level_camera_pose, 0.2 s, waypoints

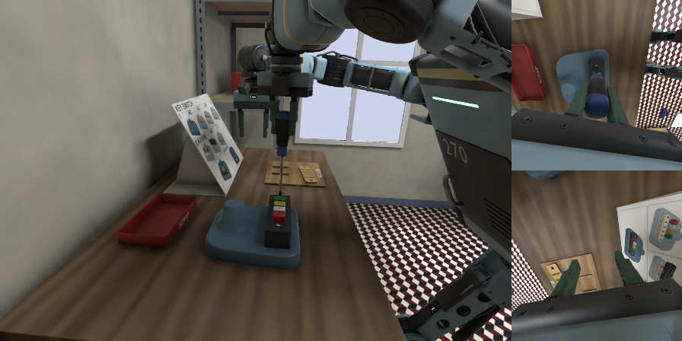R -2 182 905, 1 100 0, -100 1 9, 58. L 64 127 686, 1 100 0, 93 -1 -38, 29. Base. Camera 364, 1 31 95, 100 -2 0
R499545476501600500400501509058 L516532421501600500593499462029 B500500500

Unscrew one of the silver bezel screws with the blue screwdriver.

L516529421501600500591499459000
